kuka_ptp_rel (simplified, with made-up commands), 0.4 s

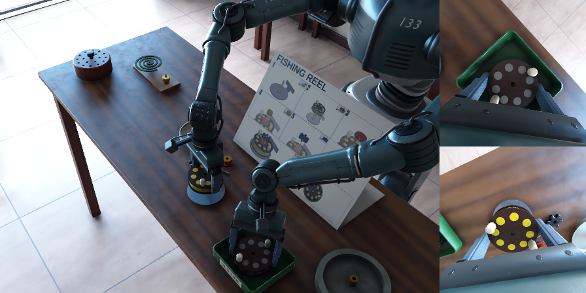R joints 83 20 -103 64 -89 73 -129, 564 -127 61, 0 0 -100, -11 -99 0, 93. L joints 84 11 -117 63 -107 63 -83, 601 116 24, 31 21 -93, 56 -83 -1, 93. Torso joints 441. Base. Camera 1029 544 949, -44 -58 -69, -80 60 0

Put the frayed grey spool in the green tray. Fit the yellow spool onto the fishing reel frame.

R: PTP_REL {A1 -0.82, A2 -0.47, A3 -0.17, A4 -0.99, A5 -0.26, A6 -0.64, A7 -0.89}
R: GRIP(83.2)
L: GRIP(83.5)
